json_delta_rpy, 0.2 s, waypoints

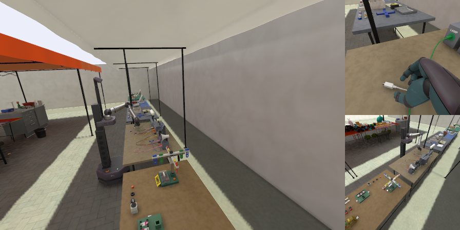R 454 90 45, -47 39 -80, 64 77 0, 15, tips 15 26 125, 15 69 126, 6 44 74, -10 41 66, -21 39 59. Base. Camera 386 -2406 882, 28 92 -27, 95 -31 -5

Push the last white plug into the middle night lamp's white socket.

{"arm": {"position": {"x": -8.2, "y": 12.4, "z": -6.8}, "rotation": {"roll": 0.1, "pitch": -0.2, "yaw": 0.8}, "grip": 0.15, "thumb": {"thumb_x": -0.1, "thumb_y": 0.3, "thumb_z": 0.0}, "index": {"index_x": -0.2, "index_y": -0.3, "index_z": 0.0}, "middle": {"middle_x": -0.1, "middle_y": 0.1, "middle_z": 0.2}, "ring": {"ring_x": 0.0, "ring_y": 0.0, "ring_z": 0.1}, "little": {"little_x": 0.7, "little_y": 0.2, "little_z": -0.4}}, "base": {"forward": 0.2, "left": 0.0, "turn_left": 0.0}}
